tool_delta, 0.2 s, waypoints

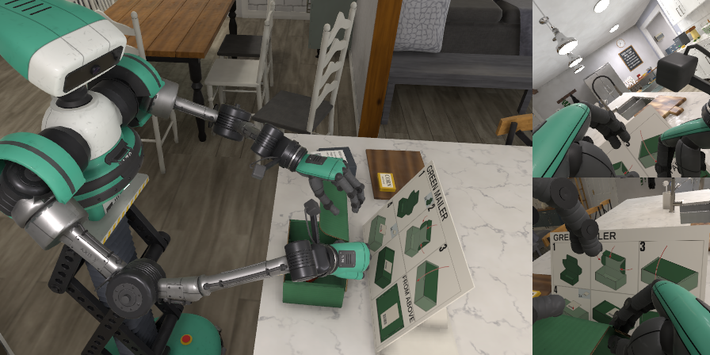R 186 753 694, 10 70 71, 99 -4 -9, 1, tips 15 37 124, 23 54 126, 8 53 125, -10 43 56, -22 42 51. L 168 641 714, 49 82 -30, -74 57 34, 36, tips 15 -21 125, 24 -72 126, 6 -71 126, -10 -40 66, -21 -40 59. Base. Camera 961, 0 62 79, 100 0 0

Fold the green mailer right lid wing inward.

R499500499500499500506t500496500i500506500m500506500r500500501l500500501 L503496501500496476495t500497500i499503500m500503500r500500500l500500500 B500500500
